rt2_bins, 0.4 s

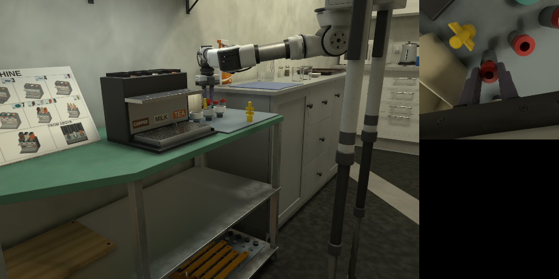R 822 -11 875, -1 0 -100, -39 -92 1, 25. Base. Camera -147 1172 1103, 61 -74 -27, -78 -63 -3

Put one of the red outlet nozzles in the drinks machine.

0 116 145 172 128 128 128 255 128 128 128
